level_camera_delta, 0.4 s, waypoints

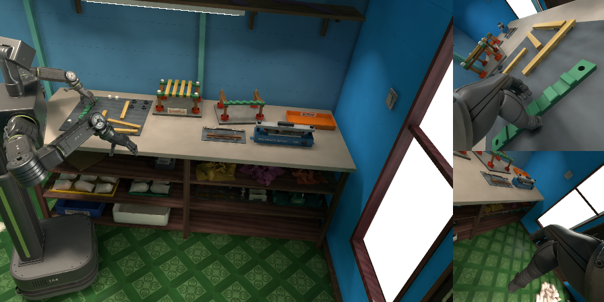R -369 908 1165, 0 100 0, 95 0 32, 81, tips 13 -10 103, 18 89 104, 3 90 105, -11 90 102, -24 88 86. L -803 1143 1943, 0 100 0, -99 0 11, 45, tips 13 -10 105, 18 -67 105, 3 -67 105, -11 -68 102, -23 -70 92. Base. Camera 1184, 5 59 80, 100 -8 0

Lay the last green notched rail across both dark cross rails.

R500500500 L499519500500500500487t500495500i500508500m500508500r500508500l500506500 B500500500
